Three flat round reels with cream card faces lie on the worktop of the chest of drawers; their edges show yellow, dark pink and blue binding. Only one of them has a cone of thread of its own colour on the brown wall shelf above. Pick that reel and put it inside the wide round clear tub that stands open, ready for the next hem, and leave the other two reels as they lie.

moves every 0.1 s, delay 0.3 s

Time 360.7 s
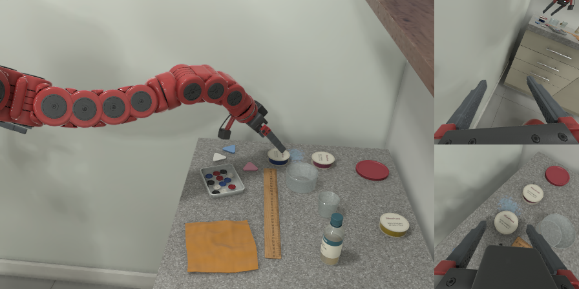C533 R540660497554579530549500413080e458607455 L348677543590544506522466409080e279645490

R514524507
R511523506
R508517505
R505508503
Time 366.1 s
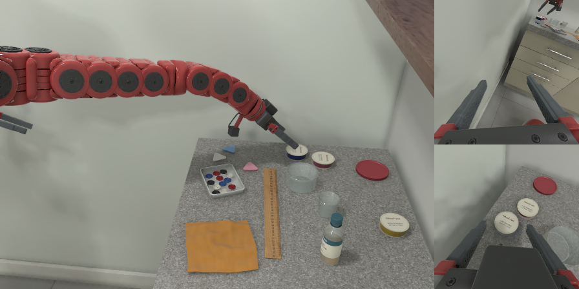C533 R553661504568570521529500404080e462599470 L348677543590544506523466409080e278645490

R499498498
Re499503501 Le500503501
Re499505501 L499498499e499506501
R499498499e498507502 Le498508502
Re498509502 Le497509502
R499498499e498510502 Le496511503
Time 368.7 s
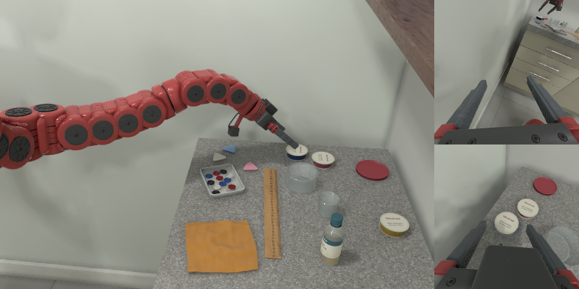C533 R553661504568570521529501404080e460620470 L348676543589544506523466409080e270666497

hold
hold
R506509500500501500500
R512518502
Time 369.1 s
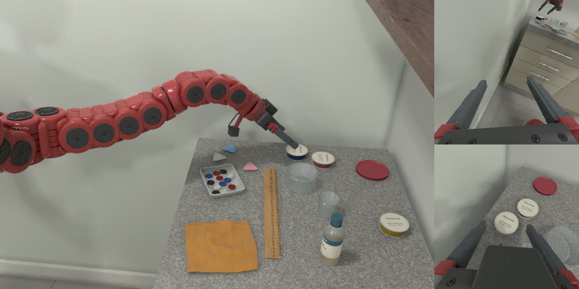C533 R553661504568570521529501404080e460621471 L348677543589544506523466409080e270667498

R516524503
R517523505500500499500
R515520505
R512517503
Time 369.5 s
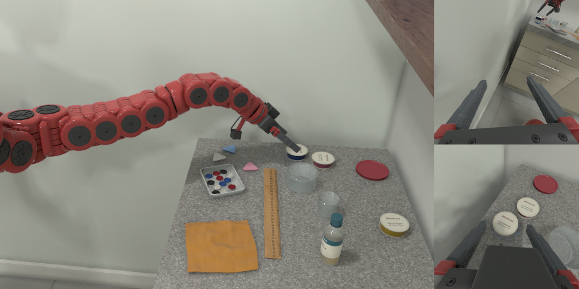C533 R555665504568570520528500404080e462620471 L348677543590544506522466409080e270667498

R508509502
hold
hold
R499498500 L499499499
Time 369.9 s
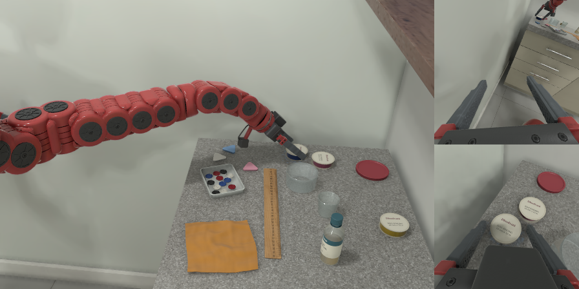C533 R560672506569570519528500404080e467619472 L348677543590544506523466409080e270667497

hold
hold
R499498499500500500480
hold
hold
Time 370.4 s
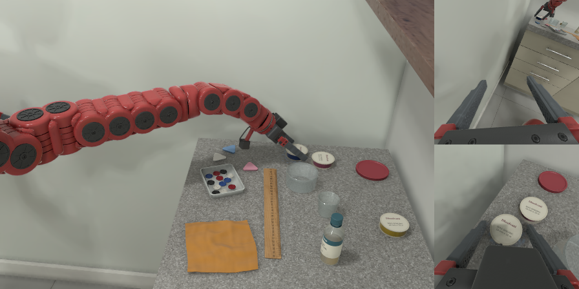C533 R561673506569570520528500404080e468619471 L348677543590544506522466409080e270667497

L500499499
R499499499500500500496
hold
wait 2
R499489498
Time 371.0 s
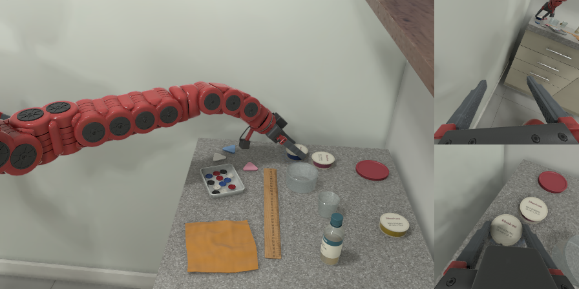C533 R561673506569570520528500404062e469619471 L348677543590544506522466409080e270667497

R499477496500499501500
R499462489
R497454479499498502500e499460492 Le501500501
R496457469499498503500e497467487 L499499499e501500501
R496463461499498503500e497483481 Le501500501
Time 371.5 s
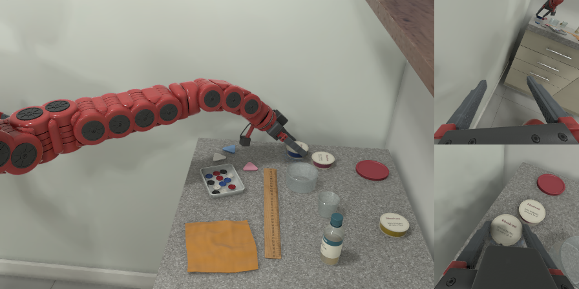C533 R561669506568570520528500404062e468617471 L348677543590544506522466409080e270667497

R495475452499498503500e497497476
R496483444499498503500
R495493441498498503500
R496499442499499503500e502511466 Le501500501
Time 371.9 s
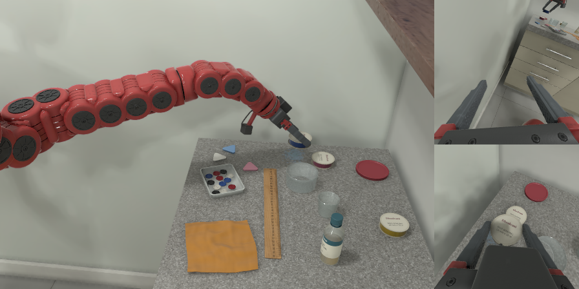C533 R560656496566572521530500405062e467606467 L348677543590544505522466409080e270667497

R496508453499499503500e503518470 Le502500501
R497512466499499502500e503519477
R498511481e502512487
Re501507494
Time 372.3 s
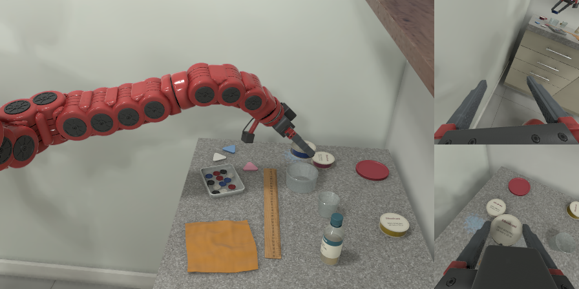C533 R559653478563575522532500405062e466607458 L348677543590544506522466409080e270668498

hold
hold
hold
hold
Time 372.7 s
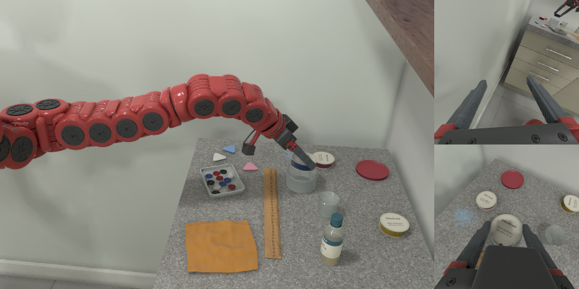C533 R558657471562576522533500406062e467612451 L348677543590544506522466409080e270667497

hold
hold
hold
R500499498
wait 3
R499505500
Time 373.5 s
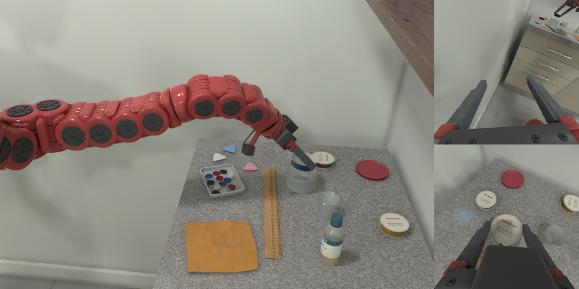C533 R558657471562576522533500406062e467612451 L348677543590544506522466409080e270668497

R498511501500500501500
R498514501
R498514500
R498513499
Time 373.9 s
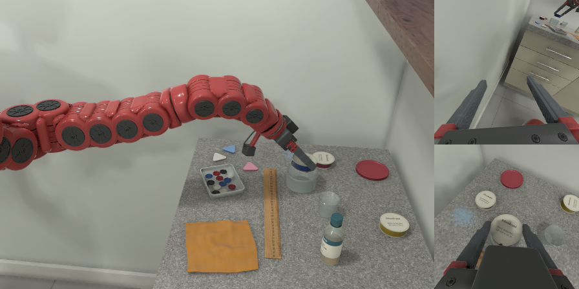C533 R559657471562575522533500406062e467613451 L348677543590544506522466409080e270668497

R499512499
R499508499
hold
hold
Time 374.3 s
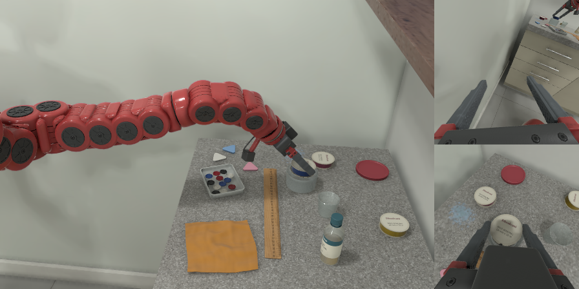C533 R558662471561576522533500406062e467615451 L348677543590544506522466409080e270668497

hold
hold
hold
hold
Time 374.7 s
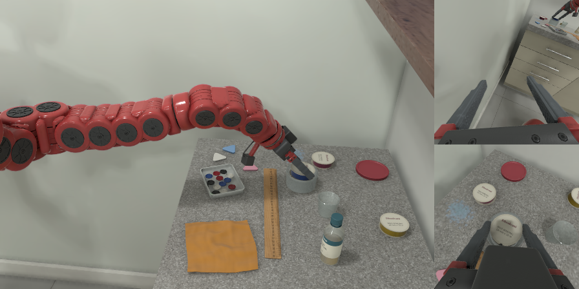C533 R558664471561576522533500406062e467616451 L348677543590544506522466409080e270668497

R499498500
hold
hold
R500499500500500500518
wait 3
R497492498
R493482496e497502496
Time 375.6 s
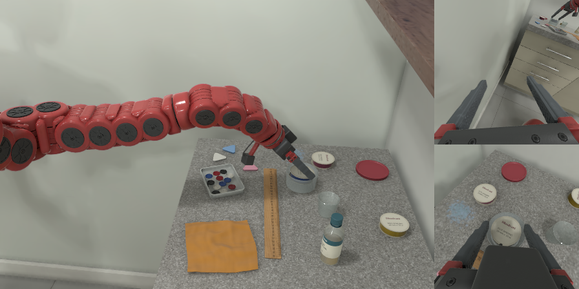C533 R558664472561576522533500406077e467616452 L348677543590544506522466409080e270668497

R488468494e496505489
R481457493e498508481
R480453493e501506476
R480461494e503504477
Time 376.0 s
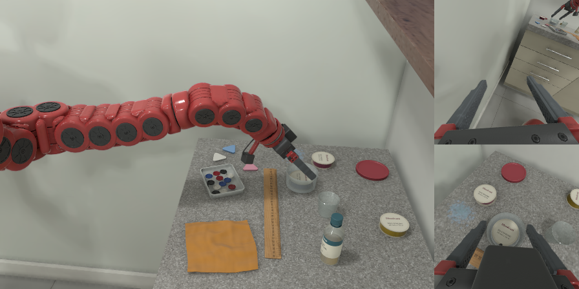C533 R558662471561576522533500406080e466616451 L348677543590544506522466409080e270668497

R484474495e503501483
hold
hold
R498498499
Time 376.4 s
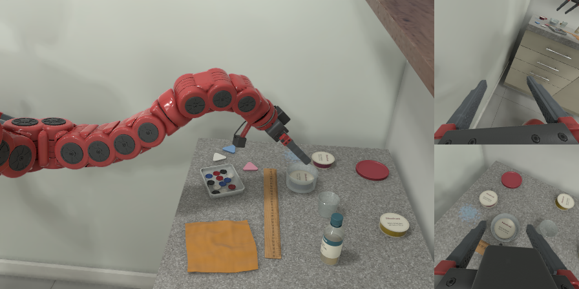C533 R552649469562576521533500406080e466618445 L348677543590544506522466409080e270668498

hold
hold
hold
hold
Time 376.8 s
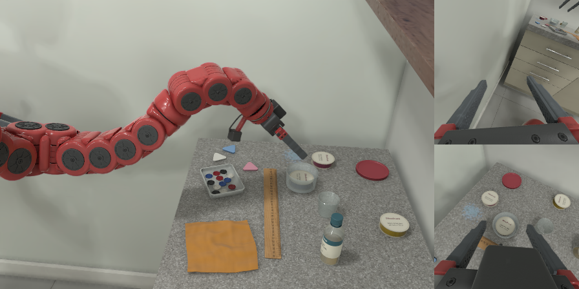C533 R550646469561576521533500406080e466618442 L348677543590544506523466409080e270668498

hold
hold
hold
hold
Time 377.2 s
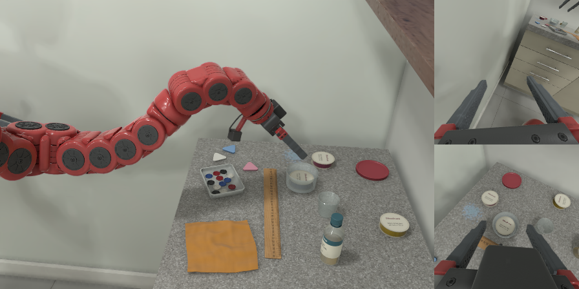C533 R550646468561576522533500406080e466618442 L348677543590544506522466409080e270668498

hold
hold
hold
hold
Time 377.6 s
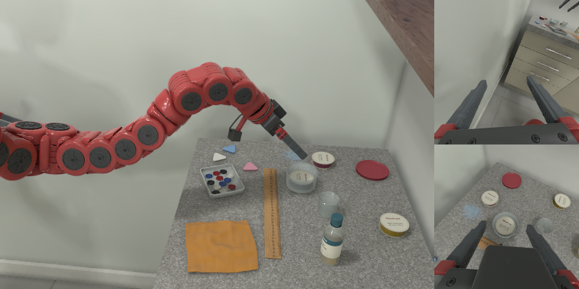C533 R550646468561576522533500406080e466618442 L348677543590544506522466409080e270668498

done
